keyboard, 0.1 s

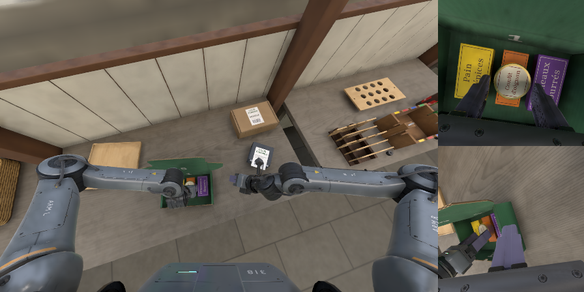R 62 672 101, -51 83 25, 84 54 -8, 0. L -155 771 70, -1 97 26, 100 -1 8, 63. Base. Head 0 69. Camera 840, 0 93 36, 100 0 0

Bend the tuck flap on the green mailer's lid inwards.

R> a9 r25 w4 q2 L> a4 r18 s4 q1 x3
